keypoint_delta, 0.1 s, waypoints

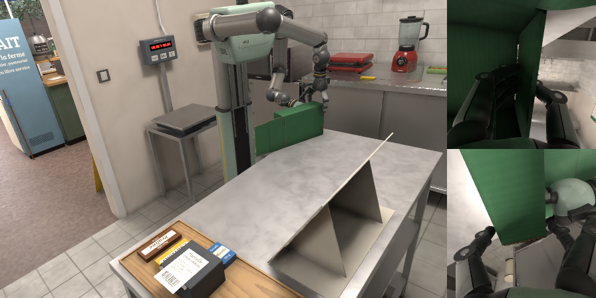R 408 506 1418, -3 99 10, -35 -10 93, 93, tips 0 -56 145, 23 102 129, 0 55 146, -23 102 129. L 418 571 1417, 62 24 -74, 77 0 64, 6, tips 0 12 144, 23 -11 147, 0 -12 147, -23 -13 145. Base. Camera 1516, -5 44 90, 99 11 0

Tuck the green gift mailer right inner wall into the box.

R506498504499498513505501487t500504500i500500500m500490500r500499501 L501500501495499495504499503t500490496i500505498m500503499r500507497 B500500500
